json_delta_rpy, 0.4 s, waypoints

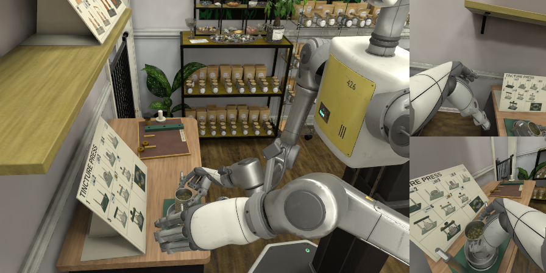R 550 -33 883, 71 22 -67, 30 -96 0, 34, tips 13 16 134, 17 85 136, 7 48 68, -11 47 60. L 563 312 1163, 16 -65 -74, -97 -24 0, 104, tips 9 10 133, 25 -112 135, 6 -113 135, -11 -113 131. Base. Camera 611 691 1600, -14 -82 -56, -99 15 2

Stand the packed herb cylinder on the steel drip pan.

{"right": {"position": {"x": 7.7, "y": 3.1, "z": -26.8}, "rotation": {"roll": -0.1, "pitch": 0.1, "yaw": 0.0}, "grip": 0.18, "thumb": {"thumb_x": -1.0, "thumb_y": 22.0, "thumb_z": -4.0}, "index": {"index_x": 1.0, "index_y": -21.7, "index_z": -4.0}, "middle": {"middle_x": 0.0, "middle_y": -0.2, "middle_z": -0.2}, "ring": {"ring_x": 0.0, "ring_y": 0.1, "ring_z": 0.0}}, "left": {"position": {"x": -0.6, "y": 0.2, "z": 0.2}, "thumb": {"thumb_x": 0.0, "thumb_y": -0.1, "thumb_z": 0.0}, "middle": {"middle_x": 0.0, "middle_y": 0.1, "middle_z": 0.0}}}
